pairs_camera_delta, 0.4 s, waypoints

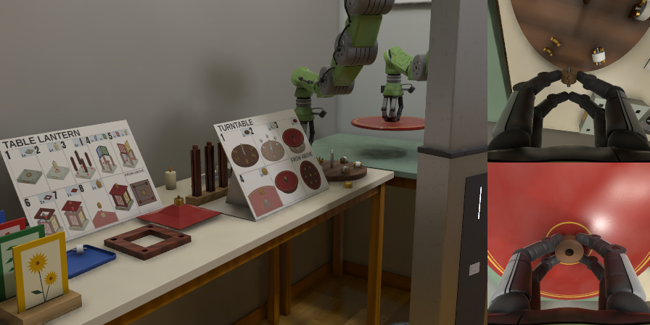R 625 -188 2311, 2 97 23, -60 19 -78, 17, tips 19 -15 145, 18 18 145, -18 20 145, -18 -18 145. L 232 -71 2137, 2 97 23, -48 21 -85, 18, tips 18 17 147, 18 -17 147, -18 -6 142, -18 6 142. Base. Camera 514, -2 -97 -22

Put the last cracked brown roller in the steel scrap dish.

R: position x=+0 y=-2 z=-1 rotation rx=+0.1 ry=+0.0 rz=+0.0 grip=-16 thumb thumb_x=-3 thumb_y=+30 thumb_z=-18 index index_x=+8 index_y=-43 index_z=-26 middle middle_x=+7 middle_y=-47 middle_z=-35 ring ring_x=+8 ring_y=+44 ring_z=-30 | L: position x=-47 y=-1 z=-18 rotation rx=-1.0 ry=-31.6 rz=-7.2 grip=-15 thumb thumb_x=+0 thumb_y=-12 thumb_z=-4 index index_x=+0 index_y=+16 index_z=-6 middle middle_x=+0 middle_y=+3 middle_z=-2 ring ring_x=+0 ring_y=-3 ring_z=-2 | base forward=+0 left=+0 turn_left=+0.0
